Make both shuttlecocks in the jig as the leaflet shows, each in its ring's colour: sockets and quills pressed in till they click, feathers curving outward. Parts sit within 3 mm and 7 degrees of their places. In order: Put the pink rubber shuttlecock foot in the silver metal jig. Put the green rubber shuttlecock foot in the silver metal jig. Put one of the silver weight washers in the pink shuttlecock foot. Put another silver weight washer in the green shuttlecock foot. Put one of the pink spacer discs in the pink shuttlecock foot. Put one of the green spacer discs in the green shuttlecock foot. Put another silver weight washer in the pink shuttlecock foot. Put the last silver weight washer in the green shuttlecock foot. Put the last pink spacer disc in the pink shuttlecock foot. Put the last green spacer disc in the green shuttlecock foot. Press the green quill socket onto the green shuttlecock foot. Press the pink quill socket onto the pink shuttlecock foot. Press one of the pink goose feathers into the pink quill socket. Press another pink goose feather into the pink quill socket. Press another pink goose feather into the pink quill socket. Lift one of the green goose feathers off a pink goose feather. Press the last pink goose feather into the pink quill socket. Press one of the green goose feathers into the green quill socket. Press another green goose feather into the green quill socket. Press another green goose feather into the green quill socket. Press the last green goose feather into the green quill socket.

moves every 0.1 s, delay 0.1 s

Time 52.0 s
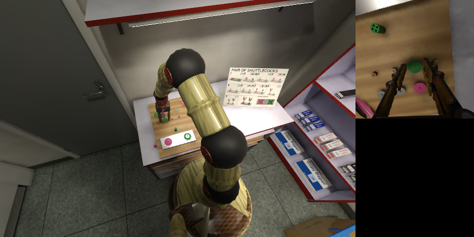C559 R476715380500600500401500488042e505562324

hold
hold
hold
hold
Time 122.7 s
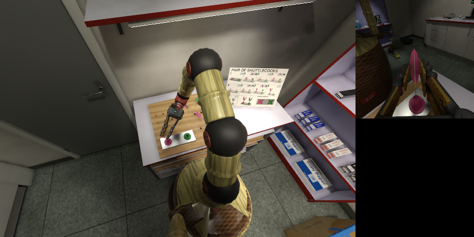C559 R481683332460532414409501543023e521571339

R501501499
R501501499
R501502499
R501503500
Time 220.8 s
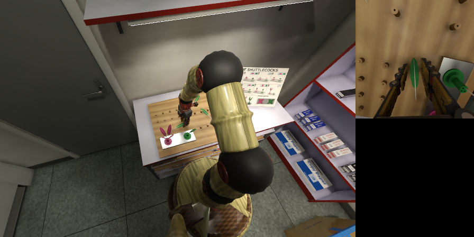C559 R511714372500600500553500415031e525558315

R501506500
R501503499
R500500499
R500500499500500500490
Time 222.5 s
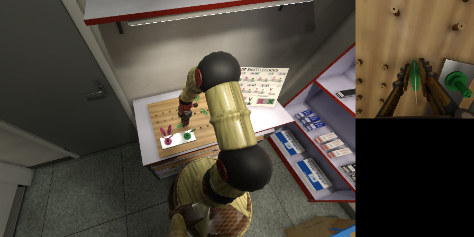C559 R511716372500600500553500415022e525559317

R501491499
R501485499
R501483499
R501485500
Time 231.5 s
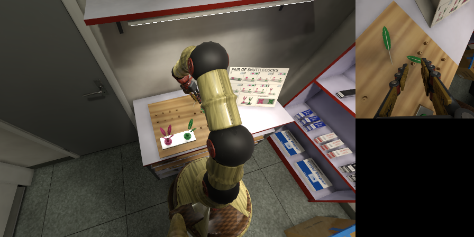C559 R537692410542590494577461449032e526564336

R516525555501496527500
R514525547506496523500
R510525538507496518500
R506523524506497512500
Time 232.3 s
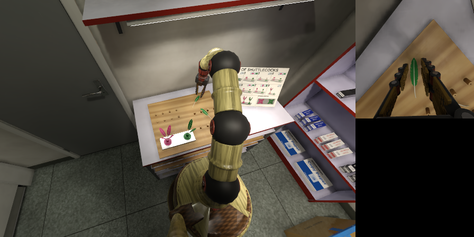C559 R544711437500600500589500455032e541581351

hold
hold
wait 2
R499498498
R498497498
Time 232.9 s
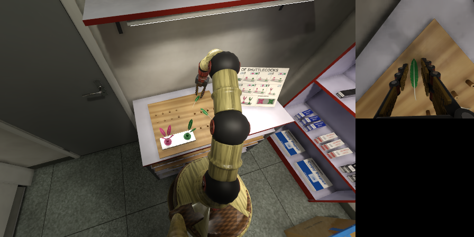C559 R544712437501600501589500455032e541581351

R497497498
R498498498
hold
hold
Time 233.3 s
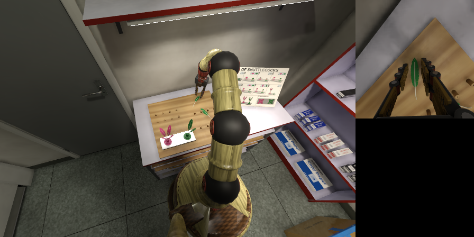C559 R544712437501600501589500455032e541580351

R500498499500500500482
hold
hold
hold
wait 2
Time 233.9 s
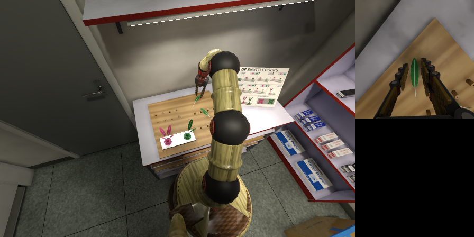C559 R544712437501600501589500455025e541581351

hold
hold
R499498498
R498498496499500501500
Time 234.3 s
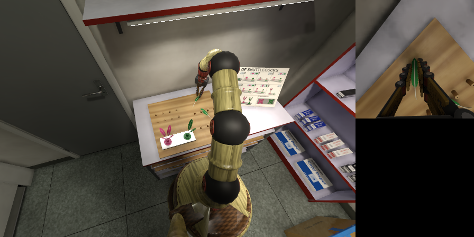C559 R544712437501600501589500455014e541580351

R497499493496500502500
R496500490493500503500
R494502488492500504500
R495502490493500504500
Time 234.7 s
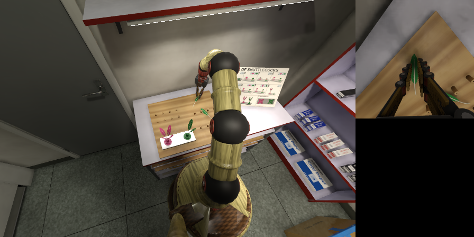C559 R542712434497600493589500455014e541582352

R497503493
R499502496
R499503497
Re500515501
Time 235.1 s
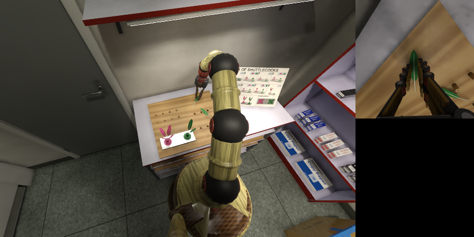C559 R542714432495599489589500455014e542584353

R499501499
R499500499
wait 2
R500498499500500500517
R501496502502500499500
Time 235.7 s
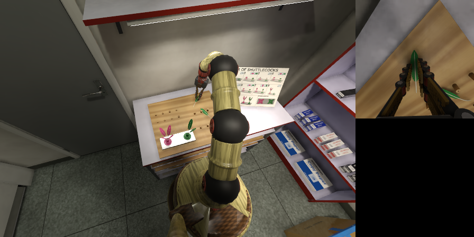C559 R542714432495599489589500455014e542585353

R503493506505500498500
R505491509507500497500
R506491510508500496500
R504494506506500497500
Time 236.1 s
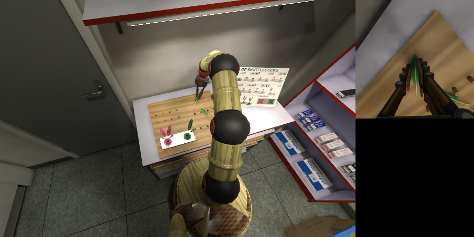C559 R544712436498600497589500455014e541583351

hold
R500498500
hold
hold
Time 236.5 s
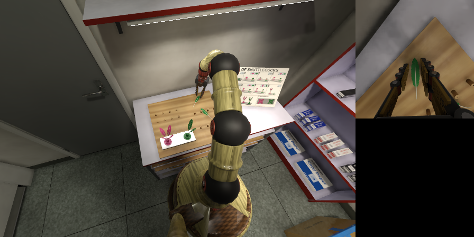C559 R544712437499600500589500455031e541582351

hold
R499501498
R500504498
R500507498
R500507498
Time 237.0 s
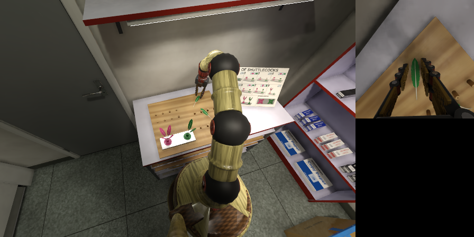C559 R544714437500600500589500455031e541583351

R499505498
R499502499
hold
hold
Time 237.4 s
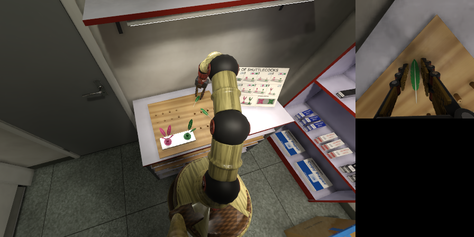C559 R544716437500600500589500455031e541584352

R500499499500499500500
R500499499500499500487
hold
hold
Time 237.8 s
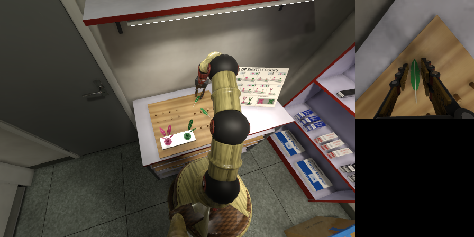C559 R544716437500600500589500455031e541584352

hold
hold
hold
hold
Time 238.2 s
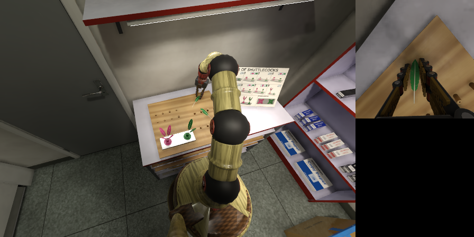C559 R544716437500600500590500455022e541584352

hold
R499498498500500500494
R499496498
R499491499
R500484499
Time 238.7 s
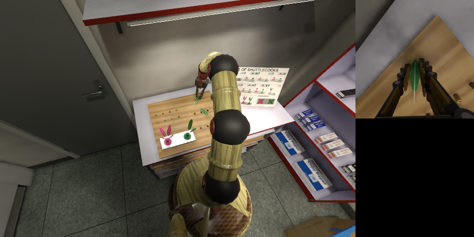C559 R544715436500600499590500455022e541584351

R500481499
R500483498
R499489499
hold
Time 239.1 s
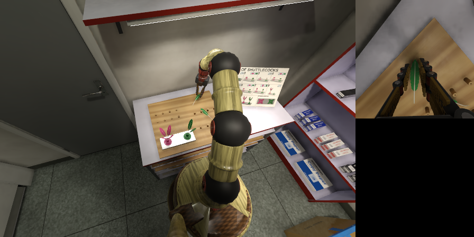C559 R544709437500600500590500455022e541580350

hold
hold
R500498498
hold
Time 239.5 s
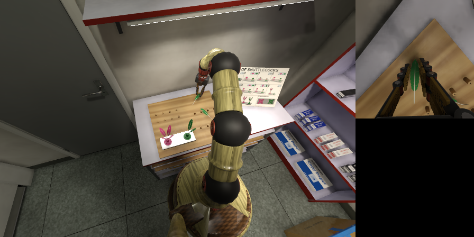C559 R544709437500600500590500455022e541580350

hold
R500498498
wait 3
R499492497500502500500
R498485494499504500500
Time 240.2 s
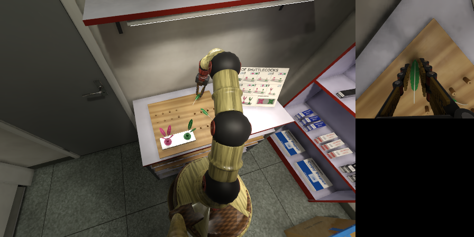C559 R544709436500600499589500455022e541580349

R495476485495512500500
R492472473491522501500
R488470463487532501500
R486472456484538500500
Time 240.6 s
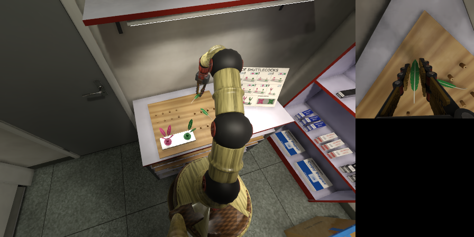C559 R542700429498600492577497437022e541573345

R484474454482540498500
R485475453481540497500
R484475453480539495500
R485476452478539493500
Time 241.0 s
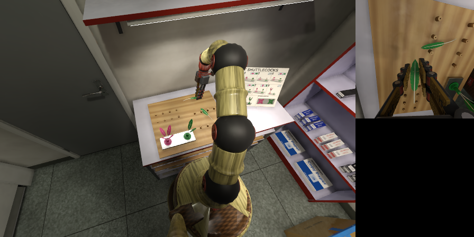C559 R536690411491596472532476408022e540567341

R484476451477539491500
R484477451476538489500
R484477452476536488500
R484478454476533487500
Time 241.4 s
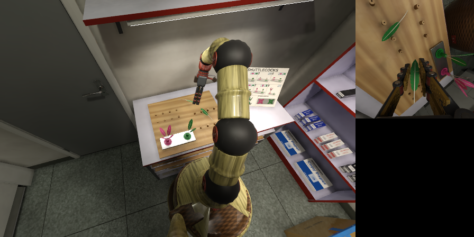C559 R530681392482586452478449417022e540563337

R486480456477530486500
R486481457477528485500
R485480455475528483500
R484479452473529480500
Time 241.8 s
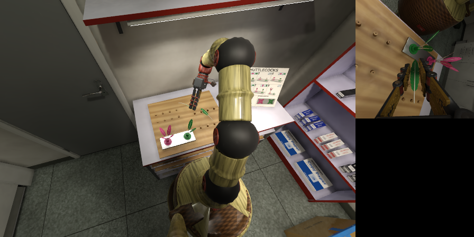C559 R524674375474572436438437454022e540560334

R484479451471528478500
R484480450470527477500
R484482450469524476500
R484483451469522476500
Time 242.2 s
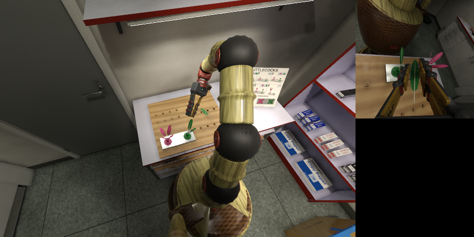C559 R518666355466554423412453507022e540557331

R486489457472518478500
R489496466477514482500
R493506476484509488500
R496515485490505492500
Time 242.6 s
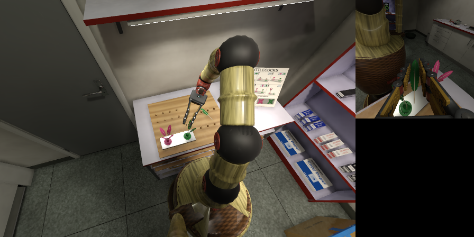C559 R513663340460535416409488539022e540558332

R498519493495503496500
R499519497
R500514498
R500509498
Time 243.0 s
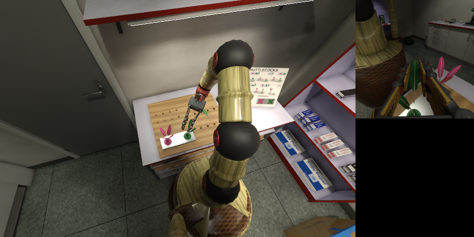C559 R512671337458531415410495543022e540564336

hold
hold
hold
hold
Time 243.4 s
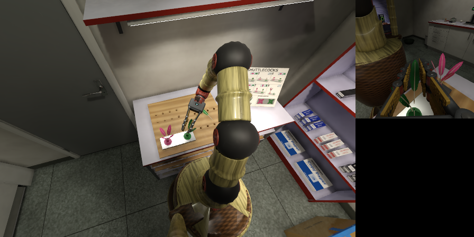C559 R512673337458532415410495543022e540564337

hold
R500499500
hold
hold
hold
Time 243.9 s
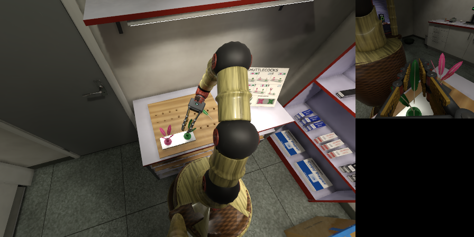C559 R512673337458532415410495542022e540564337

R500499499
R501500500
R501500502
R502500503
R502501502
R502501502
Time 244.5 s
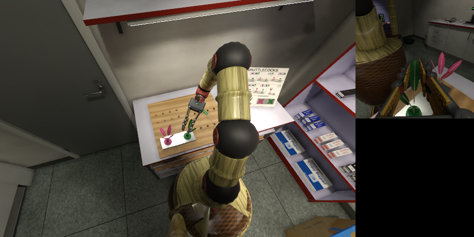C559 R513673339458532415410495542022e540565338

R502501502
R501502501501500500500
R500503499
R500502499
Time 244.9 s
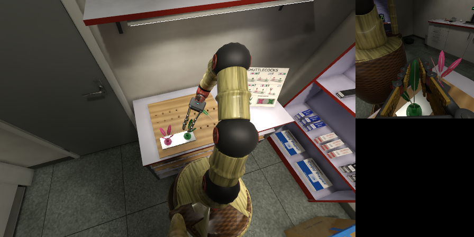C559 R513675340458532415410495542022e540566339

R500501499
R500501499
R500501499
R500501499
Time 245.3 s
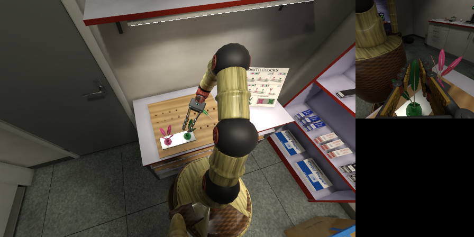C559 R513676340458532415410495542022e540567339

R500501499
R500502498
R500503499
R500503499
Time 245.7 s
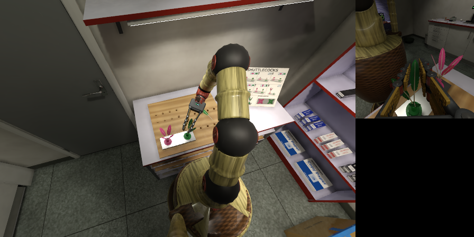C559 R513677340458532415410495542022e540568340

R500503499
R499503498
R499503499
R500504499
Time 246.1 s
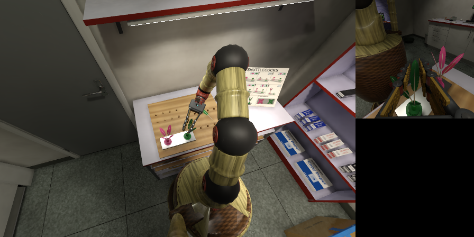C559 R513679340458532415410495542022e540569341

R500504499
R500504499
R500498499
hold
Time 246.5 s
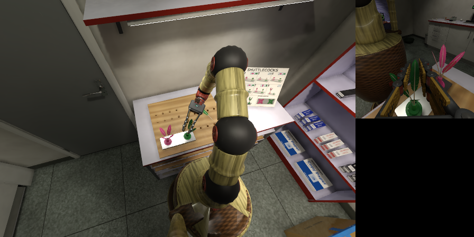C559 R513680340458531415410495542022e540570342

hold
hold
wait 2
R500499499500500500510
R500499499500500500507
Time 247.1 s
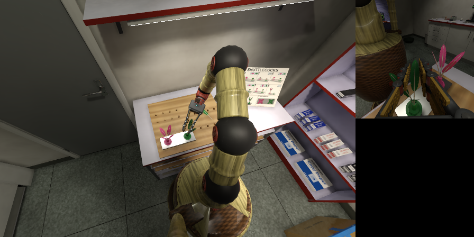C559 R513680340458532415410495542022e540570341

hold
hold
hold
hold
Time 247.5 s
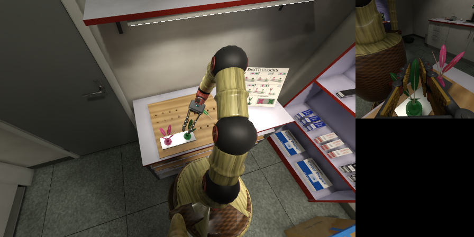C559 R513680340458532415410495542029e540570341

R500498499
R500494499
R499489499
R499480498
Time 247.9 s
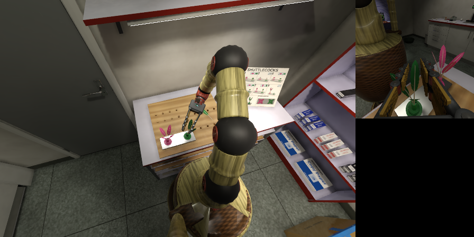C559 R513678340458532415410495542029e540568340

R500473498
R500469499
R500471499
R500477499
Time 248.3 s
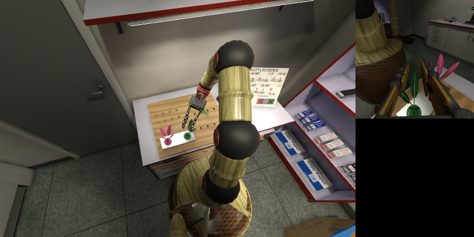C559 R513667340458533415410495543029e540561335

R500485499
R500492499
R500496499
hold
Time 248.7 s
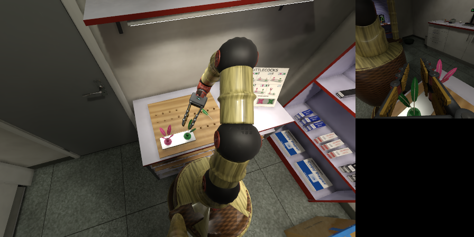C559 R513663340458532415410495542029e540559333

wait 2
R500495499e499499503
R500489499e499493503
R500482499e499486503
R500476498e499481502
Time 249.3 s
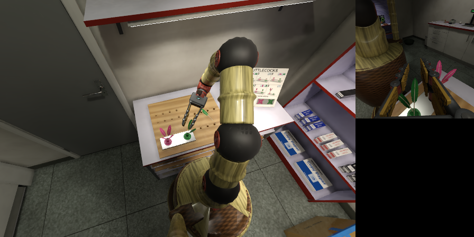C559 R513663340458532415410495542029e540558333

R500472498e499478501
R499473499e499478501
R499476499e499480503
R500477499e499481504
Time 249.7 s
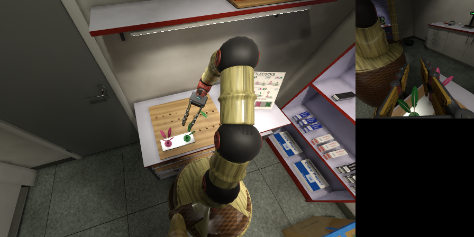C559 R513662340458532415410495543029e540557332

R500476499e499480503
R500476499e499480503
R500477498e499481503
R500478498e499482504
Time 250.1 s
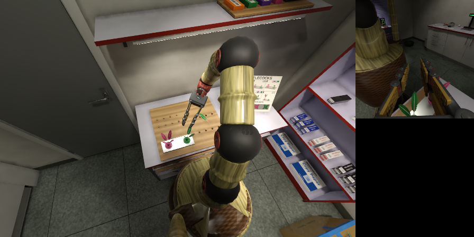C559 R513662340458532415410495542029e540557332

R500477498e499482503
R500478499e499482503
R500479499e499483504
R500482499e499484506
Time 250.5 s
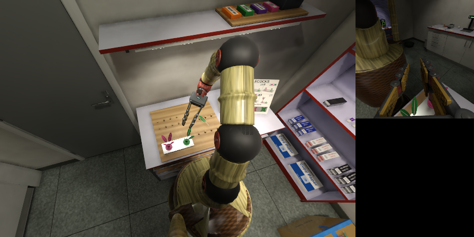C559 R513661340458532415410495542029e540557332

R500486499e499487507
hold
hold
hold
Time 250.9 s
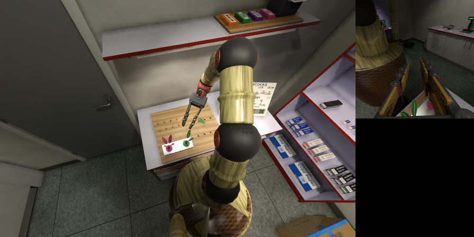C559 R513664340458532415410495542029e540560333

R500497498
hold
R500499499500500499484
R504505503501502494500
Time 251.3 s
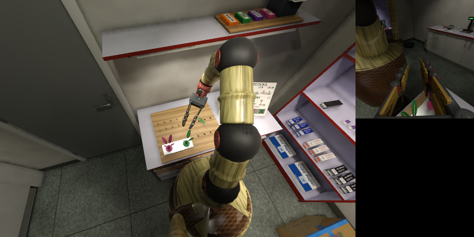C559 R513663340458532415410495542029e540559333

R509513507501505487500
R517525514502510477500
R524536520504514467500
R528542525505518462500
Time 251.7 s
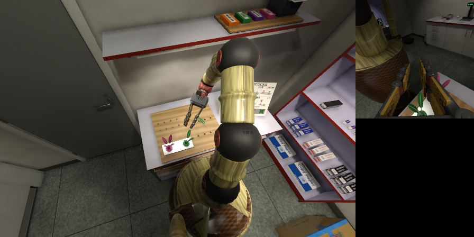C559 R518671344459543420415515551016e543560334

R529544526506521461500
R529545526507523462500
R529546526508525463500
R529545526509526466500
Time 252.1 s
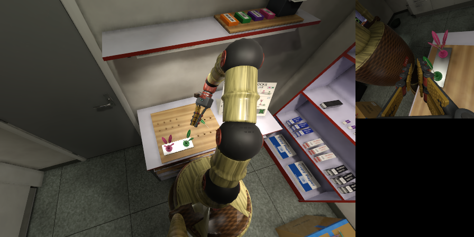C559 R530690355467568435452548574013e546561334

R529543526511527469500
R528542525512527472500
R527541524512528474500
R528543526514530476500
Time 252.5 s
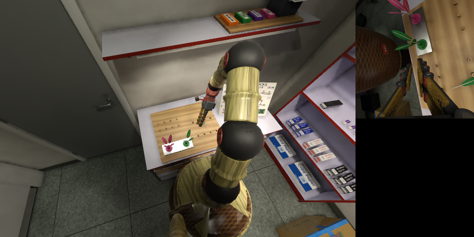C559 R542708366478587455504547588013e548564336

R529545528516533477500
R530547528518534480500
R529546528519533483500
R526543524517529487500
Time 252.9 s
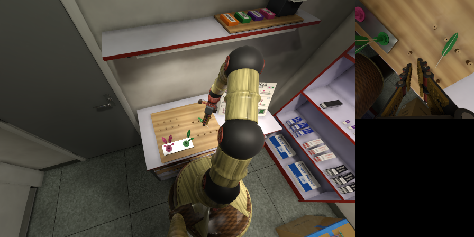C559 R554728378491598481555521581013e552571339

R520539518514523491500
R512531511510515494500
R506524505506508497500
R502515501
